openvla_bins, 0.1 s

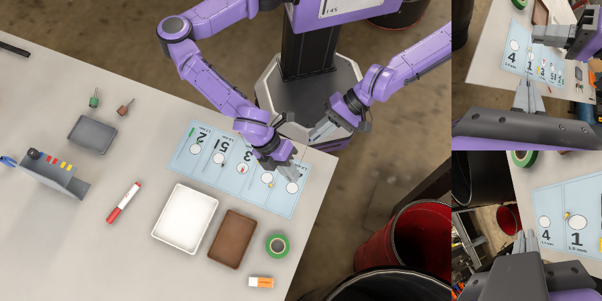R 171 64 1111, 54 63 56, -68 -6 73, 6. L 237 -40 1144, -63 58 51, -78 -51 -37, 5. Camera 1152, -7 -37 -92

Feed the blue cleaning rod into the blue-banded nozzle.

128 128 128 128 128 128 0 128 128 128 128 128 128 0
